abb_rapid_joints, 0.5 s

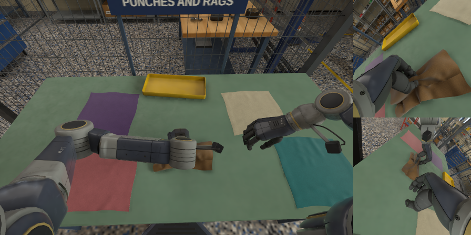R joints 82 89 -102 100 126 -68 -81, 365 -284 953, 0 2 -100, 5 100 2, 31, tips 15 24 125, 21 70 126, 4 70 125, -13 71 121, -27 72 110. L joints 11 59 -97 107 21 -98 96, 393 -26 887, 1 0 -100, -100 -4 -1, 1, tips 16 -29 124, 22 -44 123, 5 -45 124, -12 -50 121, -28 -76 109. Torso joints 599. Base. Head 0 52. Camera 106 -2 1453, 61 0 -79, 0 -100 0
T_ROB_R: MoveAbsJ [82.2,89.4,-102.5,99.7,126.0,-67.8,-81.2], vmax, fine, tool0;
T_ROB_R: g_MoveTo 31.2;
T_ROB_R: Set_thumb [15.1,23.6,124.7];
T_ROB_R: Set_index [21.4,69.6,125.6];
T_ROB_R: Set_middle [3.9,70.0,125.3];
T_ROB_R: Set_ring [-12.6,70.8,121.3];
T_ROB_R: Set_little [-27.2,72.2,109.6];
T_ROB_L: MoveAbsJ [11.1,59.0,-97.1,107.3,20.8,-98.3,96.0], vmax, fine, tool0;
T_ROB_L: g_MoveTo 0.9;
T_ROB_L: Set_thumb [15.7,-28.6,123.7];
T_ROB_L: Set_index [22.4,-43.9,123.4];
T_ROB_L: Set_middle [5.0,-45.0,124.0];
T_ROB_L: Set_ring [-12.1,-50.1,120.6];
T_ROB_L: Set_little [-27.7,-76.0,109.3];
Set_torso [598.7];
Set_base [0.0,0.0,0.0];
Set_head [-0.1,52.1];

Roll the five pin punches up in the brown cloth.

T_ROB_R: MoveAbsJ [82.3,89.5,-102.4,99.7,126.1,-67.8,-81.2], vmax, fine, tool0;
T_ROB_R: Set_thumb [15.2,23.4,124.7];
T_ROB_R: Set_index [21.5,69.7,125.6];
T_ROB_R: Set_middle [3.9,69.5,125.2];
T_ROB_R: Set_ring [-12.6,70.9,121.2];
T_ROB_R: Set_little [-27.2,72.4,109.6];
T_ROB_L: MoveAbsJ [11.0,58.9,-99.0,107.0,20.3,-97.9,97.6], vmax, fine, tool0;
T_ROB_L: g_MoveTo 56.1;
T_ROB_L: Set_thumb [15.3,-8.6,124.5];
T_ROB_L: Set_index [20.3,-81.9,124.9];
T_ROB_L: Set_middle [4.0,-82.7,124.7];
T_ROB_L: Set_ring [-12.3,-80.2,121.6];
T_ROB_L: Set_little [-27.4,-84.5,109.4];
Set_base [0.3,0.1,0.0];
